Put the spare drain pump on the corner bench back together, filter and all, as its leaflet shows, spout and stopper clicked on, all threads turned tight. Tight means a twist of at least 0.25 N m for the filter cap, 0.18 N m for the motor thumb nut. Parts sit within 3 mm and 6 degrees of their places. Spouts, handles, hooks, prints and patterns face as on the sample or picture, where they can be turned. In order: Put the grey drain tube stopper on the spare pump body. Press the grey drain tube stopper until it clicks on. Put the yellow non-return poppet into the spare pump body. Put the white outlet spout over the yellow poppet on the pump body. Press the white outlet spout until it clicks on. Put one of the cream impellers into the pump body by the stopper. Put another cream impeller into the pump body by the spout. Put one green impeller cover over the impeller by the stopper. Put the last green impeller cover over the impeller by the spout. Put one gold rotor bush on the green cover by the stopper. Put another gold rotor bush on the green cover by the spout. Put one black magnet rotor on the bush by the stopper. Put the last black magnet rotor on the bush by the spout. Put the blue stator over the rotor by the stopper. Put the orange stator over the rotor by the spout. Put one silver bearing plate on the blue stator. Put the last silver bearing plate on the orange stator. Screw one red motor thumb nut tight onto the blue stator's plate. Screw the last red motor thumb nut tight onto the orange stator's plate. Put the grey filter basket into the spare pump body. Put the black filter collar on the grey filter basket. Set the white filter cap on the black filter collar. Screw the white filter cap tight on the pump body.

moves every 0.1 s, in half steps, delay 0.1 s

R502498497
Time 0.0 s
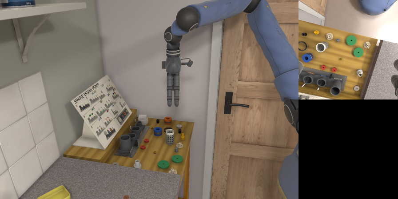C524 R525608507501600501491501400153t500408677i515590678m485590678e622513559

R503498499
R505496503 B500501501
R508496507 B500503502
R509498509500502500500 B501504503
R510498515 B501506504
R511498522500502500500 B501507506
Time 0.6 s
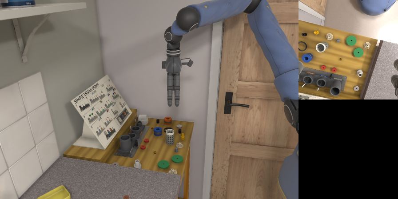C524 R525608507501600500491500400153t500408677i515590678m485590678e623514559

R515496527502502501500 B501508507
R517496530502504501500 B501509507
R518496533 B501511508
R519498536500504500500 B501512509
R520496538 B502512510
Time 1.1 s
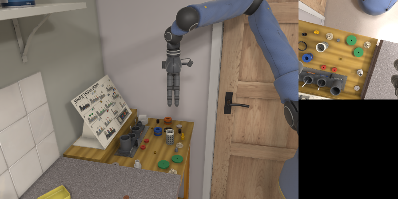C524 R525608507500600500491500400153t500408677i515590678m485590678e624516557

R522498542501504498500 B502513510
R524498548503504499500 B502515511
R526496549502506501500e529524530 B502515511
R527496550 B502516512
R525498553500504500500 B502516513
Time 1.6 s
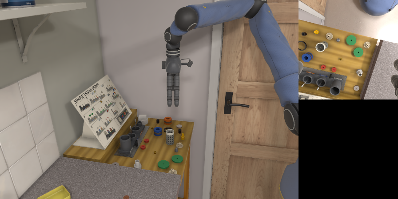C524 R525608507500600500491500400153t500408677i515590678m485590678e624521555

R527498554501506498500e536508513 B502517513
R527496554503506499500e542498507 B502517513
R528496552503506499500e544498506 B502517513
R530496553e544502508 B502517513
R528498557503504499500e542502507 B502517513
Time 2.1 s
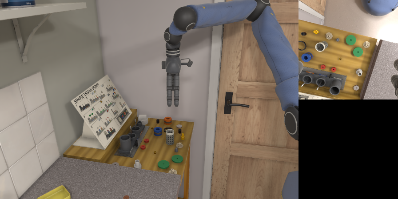C524 R525608507500600500491500400153t500408677i515590678m485590678e627522547

R526498556502506501500e540500506 B502517513
R525498553502506501500e538500505 B502517513
R526496551501504498500e537500504 B502517513
R527496550501504498500e535500503 B502516512
R526496549502506501500e534500505 B502515511
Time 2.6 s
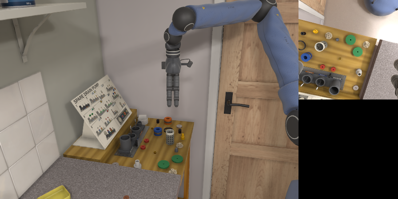C524 R524609506501600500492500400153t500408677i515590678m485590678e629522537

R524496548e531502506 B502515511
R523496545502504501500e526502503 B501514511
R522498539503504499500e524502502 B501513510
R521498537503504499500e521500500 B502512509
R517498535e520500502 B502511508
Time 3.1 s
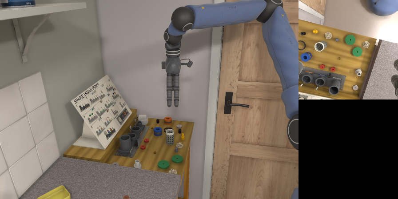C524 R524608506500600500491500400153t500408677i515590678m485590678e631522530

R516498529500502500500e517502503 B501509508
R515496527500504500500e514502503 B501508507
R512496523e511502501 B501507506
R511496517 B501506504
R509496512 B500505503
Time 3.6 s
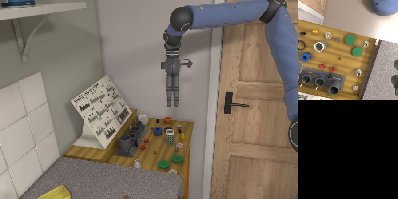C524 R524609506500600500492500400153t500408677i515590678m485590678e632522525

R508496507 B500503502
R505496503
hold
hold
hold
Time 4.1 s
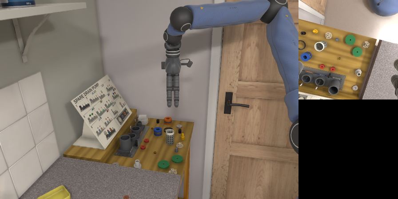C524 R524608506500600500492500400153t500408677i515590678m485590678e632522524

hold
R505496512500502500500e505490491
R505498532500506500500e514474476
R507498554499508502500e518462464
R509500571499510502500e517456457
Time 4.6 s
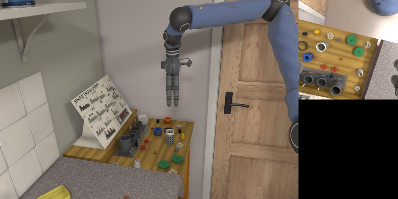C524 R525609512501600500489500401153t500408677i515590678m485590678e635516519

R512500585501514503500e513464464
R517502589502514501500e507488488
R519502589502514501500e505508507
R521502582502512501500e505514512
R521500562502510501500e503510511
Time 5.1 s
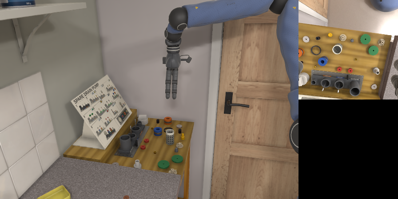C524 R528610533500600499478499403153t500408677i515590678m485590678e638513515

R517498539
R509496517
R503498502503502499500
hold
hold
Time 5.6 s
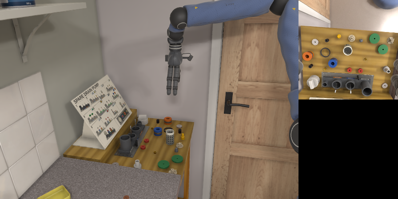C524 R530610541500600500474500403153t500408677i515590678m485590678e639513515

R504496497
hold
R505494496
R506492494
hold
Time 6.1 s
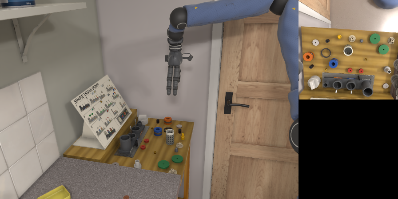C524 R530610541500600500474500403153t500408677i515590678m485590678e639513515

hold
hold
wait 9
R504506493500492500500t500507500i500493500m500493500
R502518488500482500500t500512500i500488500m500488500
R502542480500470500500t500511500i500489500m500489500
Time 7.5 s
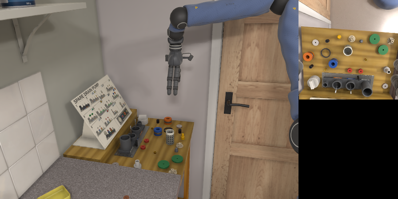C524 R531611540500600500478500403152t500412677i515586679m485586679e639513516

R502566476501460503500t500509499i500490499m500490499
R502586471501452503500t500507500i500489500m500489500
R501594469500448500500t500506500i500489500m500489500
R500598468500448500500t500506500i500488500m500488500
R500600468499448502500t500507500i500489500m500489500
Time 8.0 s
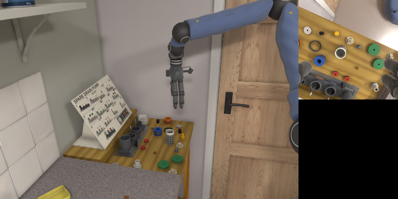C524 R530632533500600500518500402121t500426677i515569678m485569678e638521523

R501600469499450502500t500507500i500489500m500489500e480538532
R501598469501450503500t500508500i500488500m500488500
R501598469502452501500t500508500i500488500m500488500
R500598470499454502500t500509500i500488498m500488498
R501600473499454502500t500509500i500488492m500488492
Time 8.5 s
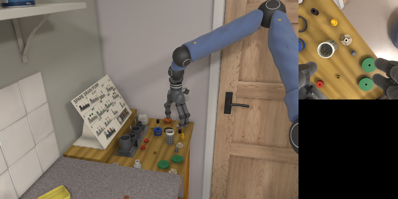C524 R530659526500600501560500420092t500437677i515551678m485551678e631530531

R502600476499456502500t500510500i500488487m500488487
R502594476502462501500t500509499i500488484m500488484
R503586479502468501500t500509498i500489489m500489489e459542525
R502566485499478502500t500511490i500490494m500490494e469536519
R502544492499488502500t500512486i500490498m500490498
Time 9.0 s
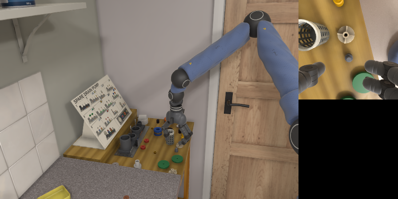C524 R529685520500600500584500446059t500451676i515532661m485532661e621540537

R503520495t500513484i500494499m500494499
R502504497t500511490i500495500m500495500
R501496498t500509495i500496500m500496500
Rt500507499i500497500m500497500
Rt500506500
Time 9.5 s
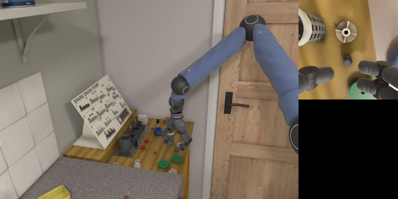C524 R529689520500600500586500449030t500470658i515523660m485523660e620542538

Rt500505500
Ri500499499m500499499
R500496500t500506497i500495498m500495498
Rt500501500i500498500m500498500
Rt500505498i500496499m500496499
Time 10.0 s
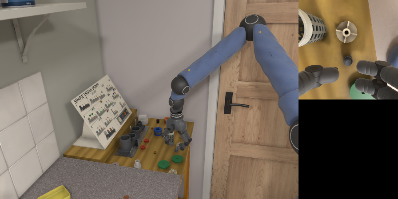C524 R529689520500600500586500449020t500477657i515519659m485519659e620542538

Rt500500501i500503501m500503501
Rt500500501
R503506499
R503522499
R503532499500498500500
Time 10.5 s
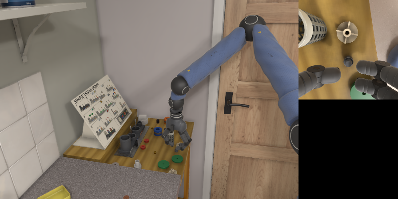C524 R529692520500600500586500449023t500477658i515522660m485522660e619544539

R503532499
R503522499
hold
hold
hold
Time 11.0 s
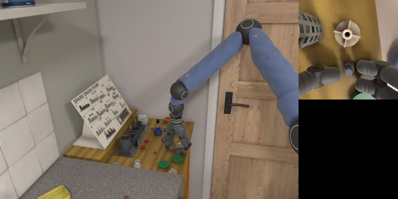C524 R529697520500600500586500450023t500477658i515522660m485522660e617547540

hold
Rt500505500i500496500m500496500
hold
R502496497t500505500i500495500m500495500
Rt500503500i500495500m500495500
R501496498t500503500i500496500m500496500
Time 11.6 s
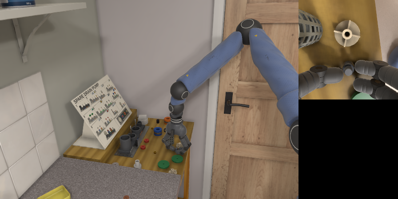C524 R529697520500600500586500450014t500482658i515518660m485518660e617547540

Ri500495500m500495500
Rt500498500i500501500m500495500
hold
Rm500495501
Rm500495500
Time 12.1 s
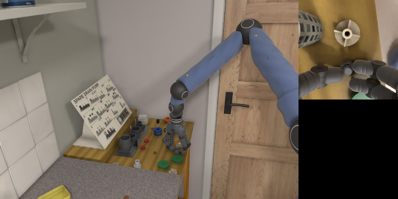C524 R529697520500600500586500450011t500481659i515517660m485511660e617547540

Rt500501500i500499500m500501500
Rt500504499i500497499m500500499
Rt500504500i500497500m500498500
Rt500505500i500495500
Rt500501500i500499500m500499500
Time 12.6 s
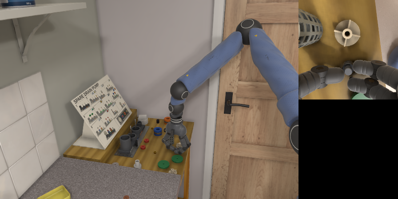C524 R529697520500600500586500450007t500483659i515516660m485509660e617547540

Rt500502498i500498498m500500499
R502496497
R501480498t500504498i500496498m500499499
R496460500
R477442504
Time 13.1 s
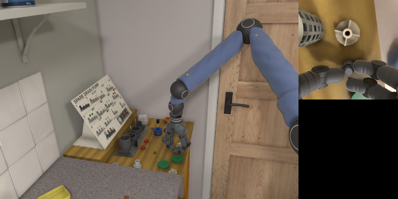C524 R528693520500600500586500449006t500484659i515517660m485507659e618545539

R456438510
R433442518501500498500
R418446521e441490483
R410452521e433492481
R408456522e429496479
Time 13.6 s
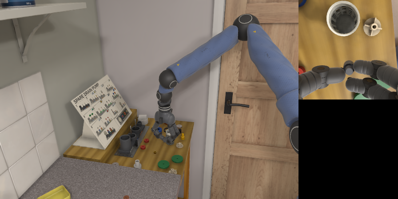C524 R510679525501600500586499450006t500484659i515517660m485507659e607540535

R407466524502502501500e426500477
R407472524
R404484525
R406498525
R418524521
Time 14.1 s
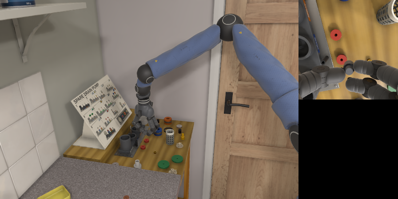C524 R484674531501600500586499449006t500484659i515517660m485507659e585540526

R436542517
R462546511
R486538504
R500518500
R504504497
